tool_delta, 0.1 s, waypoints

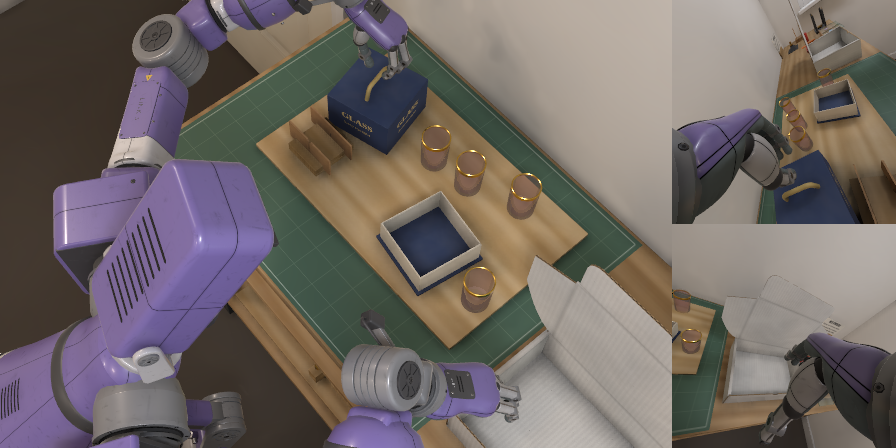R 123 1163 361, 0 100 0, 99 0 15, 96, tips 15 -12 123, 21 106 124, 4 106 125, -13 107 122. L 36 1268 984, 0 100 -1, -87 1 49, 21, tips 15 -28 124, 24 -64 125, 6 -64 125, -10 -40 66. Base. Camera 1463, -3 88 47, 100 3 0

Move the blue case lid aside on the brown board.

R500500500 L481510511499499497502t500500500i500498500m501498500r500500500 B500500500
